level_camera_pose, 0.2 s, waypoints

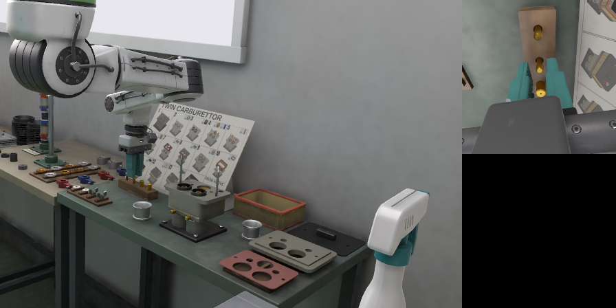R -270 444 1440, 0 100 0, 58 0 81, 20. Base. Camera 1306, 2 24 97, 100 -8 0
R433611610500600500558500581020 B500500500

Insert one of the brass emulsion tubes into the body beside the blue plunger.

R433613610500600500558500581000
